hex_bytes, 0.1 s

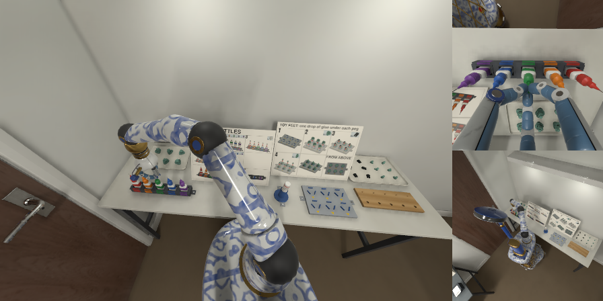R -334 595 396, 0 100 -3, -82 1 57, 1, tips 0 -7 146, 8 5 146, -8 5 145. Base. Camera 1508, 0 73 69, 100 0 0

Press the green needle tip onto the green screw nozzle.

7FF80081D800800800FFF800800800800800800800800800800800800
